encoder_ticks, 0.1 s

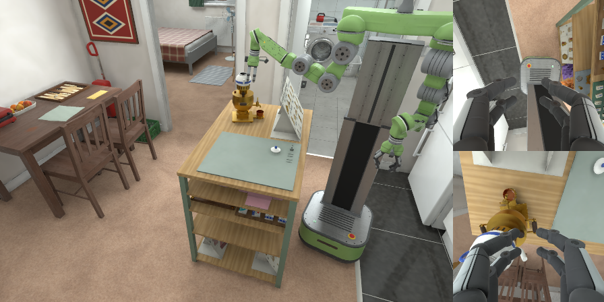R joints 89 15 86 18 120 149 6, 96 -717 1192, 1 -10 -100, 91 42 -3, 26, tips 18 -21 146, 18 20 146, -18 21 146, -18 -21 146. L joints -21 -26 -7 144 124 143 -125, 238 132 937, 0 0 -100, 0 -100 0, 40, tips 18 28 146, 18 -28 146, -18 -28 146, -18 28 146. Torso joints 839. Base. Camera 1540 21 1794, -68 -44 -58, -53 85 -2
3063,2217,3030,2251,3413,3740,2111,26,18,-21,146,18,20,146,-18,21,146,-18,-21,146,1810,1750,1969,3685,3461,3672,625,40,18,28,146,18,-28,146,-18,-28,146,-18,28,146,839,0,0,2048

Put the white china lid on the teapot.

3049,2090,3086,2311,3458,3713,2050,28,18,-22,146,18,22,147,-18,23,147,-18,-22,147,1812,1750,1968,3685,3463,3671,625,40,18,28,146,18,-27,146,-18,-27,146,-18,27,146,839,0,0,2048
